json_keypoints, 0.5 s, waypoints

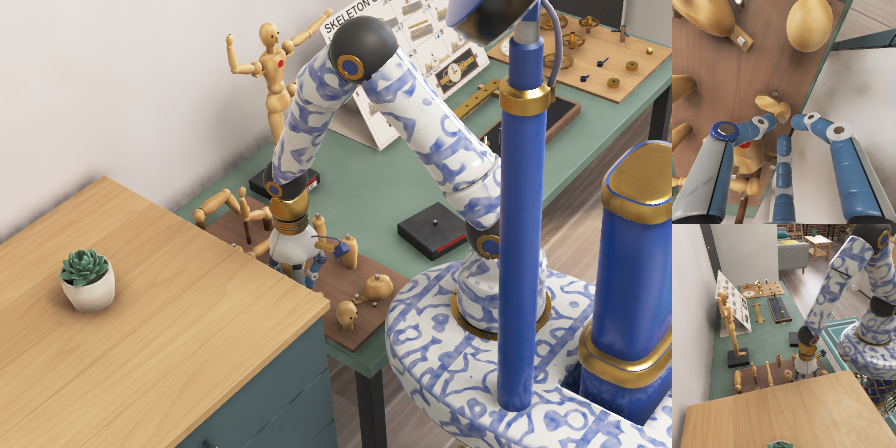R 441 87 804, 0 1 -100, 22 97 1, 20, tips 0 -19 147, 15 9 146, -16 9 146. Base. Camera -543 1024 2121, 52 -55 -65, -77 -63 -8
{"arm": {"points": [440.9, 85.7, 924.1, 436.3, 66.9, 804.0, 445.3, 106.4, 804.3], "thumb": [0.0, -18.6, 146.8], "index": [15.5, 9.2, 146.4], "middle": [-15.5, 9.2, 146.4]}, "base": [0.0, 0.0, 0.000]}

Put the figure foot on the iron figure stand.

{"arm": {"points": [439.1, 83.7, 906.8, 434.4, 65.0, 786.6, 443.5, 104.5, 786.9], "thumb": [0.0, -18.3, 146.1], "index": [15.6, 9.4, 146.4], "middle": [-15.6, 9.4, 146.4]}, "base": [-0.1, 0.0, 0.000]}
